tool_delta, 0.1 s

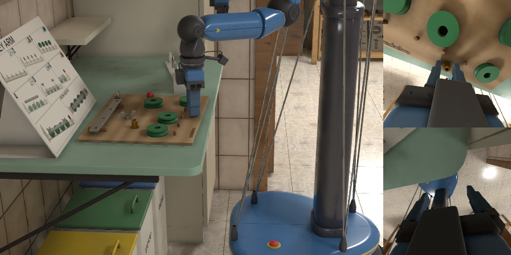R 102 466 2174, 0 100 0, 13 0 99, 94. L -8 567 1590, 0 100 0, -16 0 99, 31. Base. Camera 597, -1 36 93, 100 2 0

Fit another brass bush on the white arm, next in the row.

R500500500 L500500505500500500500 B500500500
